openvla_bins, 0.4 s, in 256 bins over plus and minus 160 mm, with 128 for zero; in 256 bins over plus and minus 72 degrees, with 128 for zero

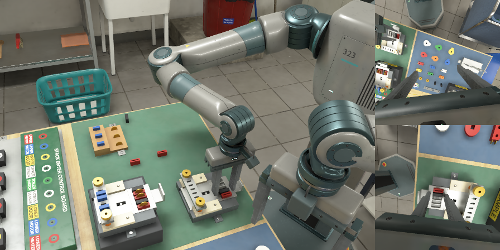R 108 187 1021, -5 75 66, -93 20 -30, 46. L 183 205 617, -5 75 66, 74 47 -48, 128. Base. Camera 845, 5 -75 -66

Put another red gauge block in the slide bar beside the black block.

124 103 113 128 128 128 91 128 128 128 128 128 128 255 128 128 128
